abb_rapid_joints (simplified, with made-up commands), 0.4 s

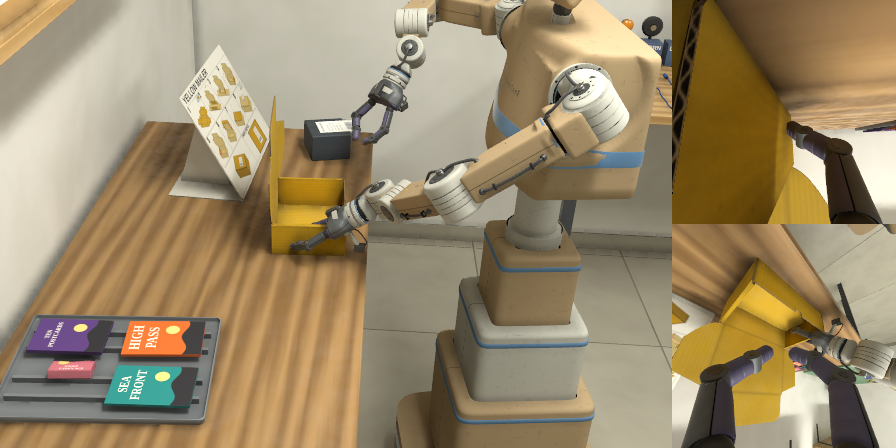R joints 79 63 -85 138 -56 -28 26, 379 -209 203, 50 40 -77, -62 78 0, 17, tips 0 -20 143, 0 13 143. L joints 53 -2 -103 59 7 -52 0, 538 -21 29, 80 -17 -57, 22 98 1, 3, tips 0 9 145, 0 -11 144. Torso joints 558. Base. Camera 597 1700 1048, -7 -87 -49, -100 7 3
T_ROB_R: MoveAbsJ [79.5,62.7,-84.5,138.4,-55.5,-28.0,25.8], v10, fine, tool0;
T_ROB_R: g_MoveTo 16.8;
T_ROB_R: Set_thumb [0.0,-20.3,143.4];
T_ROB_R: Set_index [0.0,13.0,142.9];
T_ROB_L: MoveAbsJ [53.1,-2.5,-103.2,58.6,6.5,-51.5,-0.1], v10, fine, tool0;
T_ROB_L: g_MoveTo 3.2;
T_ROB_L: Set_thumb [0.0,9.1,144.9];
T_ROB_L: Set_index [0.0,-10.7,144.4];
Set_torso [558.0];
Set_base [0.0,0.0,0.0];

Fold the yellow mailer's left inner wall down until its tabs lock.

T_ROB_R: MoveAbsJ [79.2,63.9,-84.3,138.8,-54.7,-27.8,24.6], v20, fine, tool0;
T_ROB_R: g_MoveTo 36.0;
T_ROB_R: Set_thumb [0.0,-26.3,146.3];
T_ROB_R: Set_index [0.0,26.4,146.9];
T_ROB_L: MoveAbsJ [53.1,-3.0,-103.0,57.7,6.3,-51.0,-0.1], v10, fine, tool0;
T_ROB_L: g_MoveTo 0.0;
T_ROB_L: Set_thumb [0.0,-7.8,136.8];
T_ROB_L: Set_index [0.0,13.1,131.9];
Set_base [0.0,-0.1,0.0];
